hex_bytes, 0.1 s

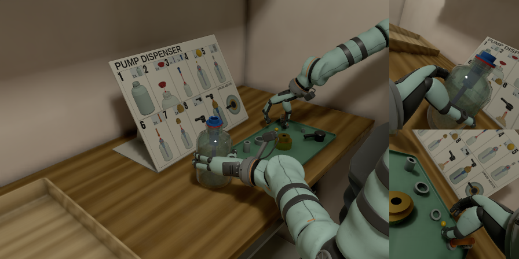R 258 473 985, -1 100 0, -90 -1 44, 39, tips 13 13 105, 20 65 105, 5 65 105. L 36 434 717, -24 24 94, 97 -1 25, 81, tips 13 17 99, 18 -82 106, 4 -81 107. Base. Camera 513, -1 45 89, 100 2 0

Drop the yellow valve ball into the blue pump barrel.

8007FD80B8008008008C680082A8018007E08008007D77FF8008008008008008001FC800800800800800800800800800800800800
